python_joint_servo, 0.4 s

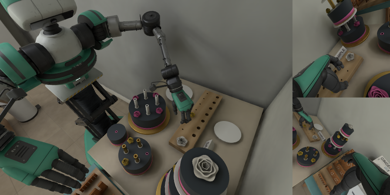R joints 57 60 -19 108 74 -89 6, 519 -294 314, 1 0 -100, 91 41 1, 96, tips 15 -12 123, 21 106 124, 4 106 125, -13 107 122, -28 104 102. L joints 100 44 -109 89 71 -39 34, 614 149 101, -1 0 -100, -92 39 1, 42, tips 15 -18 125, 24 -75 126, 6 -75 126, -10 -40 66, -22 -39 59. Torso joints 223. Base. Camera 796 -237 678, -49 50 -71, 78 62 -11
right.servo_j([0.999, 1.046, -0.338, 1.891, 1.293, -1.561, 0.108])
right.gripper.move(0.096)
right.move_thumb(0.015, -0.012, 0.123)
right.move_index(0.021, 0.106, 0.124)
right.move_middle(0.004, 0.106, 0.125)
right.move_ring(-0.013, 0.107, 0.122)
right.move_little(-0.028, 0.104, 0.102)
left.servo_j([1.746, 0.769, -1.897, 1.561, 1.236, -0.688, 0.596])
left.gripper.move(0.042)
left.move_thumb(0.015, -0.018, 0.125)
left.move_index(0.024, -0.075, 0.126)
left.move_middle(0.006, -0.075, 0.126)
left.move_ring(-0.010, -0.040, 0.066)
left.move_little(-0.022, -0.039, 0.059)
torso.move(0.223)
base.move(0.000, 0.000, 0.000)

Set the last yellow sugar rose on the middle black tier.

right.servo_j([1.000, 1.046, -0.337, 1.892, 1.294, -1.563, 0.108])
left.servo_j([1.672, 0.836, -1.853, 1.353, 1.583, -0.608, 0.037])
left.move_middle(0.006, -0.075, 0.125)
left.move_little(-0.021, -0.039, 0.059)
